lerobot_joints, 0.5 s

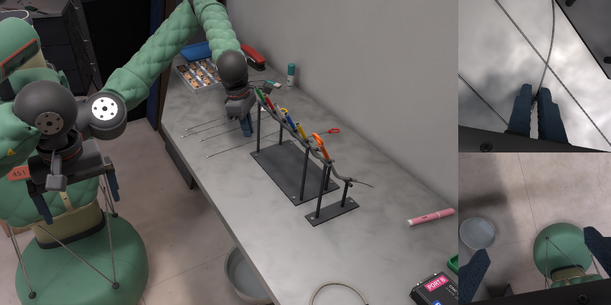R joints 106 13 -66 94 109 -115 89, 631 116 186, 0 0 -100, 0 -100 0, 110. L joints 53 128 -40 135 107 -80 58, 370 608 15, 18 15 -97, 64 -77 0, 9. Torso joints 314. Camera 1206 146 710, -70 33 -63, 45 89 -3
{"right_j1.pos": 105.8, "right_j2.pos": 13.3, "right_j3.pos": -66.1, "right_j4.pos": 94.4, "right_j5.pos": 109.1, "right_j6.pos": -115.1, "right_j7.pos": 88.6, "right_grip.pos": 100, "left_j1.pos": 53.0, "left_j2.pos": 127.6, "left_j3.pos": -39.5, "left_j4.pos": 135.2, "left_j5.pos": 107.0, "left_j6.pos": -80.0, "left_j7.pos": 57.8, "left_grip.pos": 8, "t1.pos": 314.0}

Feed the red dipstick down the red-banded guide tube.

{"right_j1.pos": 105.9, "right_j2.pos": 13.4, "right_j3.pos": -66.0, "right_j4.pos": 94.5, "right_j5.pos": 109.1, "right_j6.pos": -115.1, "right_j7.pos": 88.7, "right_grip.pos": 100, "left_j1.pos": 48.3, "left_j2.pos": 123.7, "left_j3.pos": -37.3, "left_j4.pos": 128.5, "left_j5.pos": 115.8, "left_j6.pos": -87.3, "left_j7.pos": 54.5, "left_grip.pos": 9, "t1.pos": 314.0}
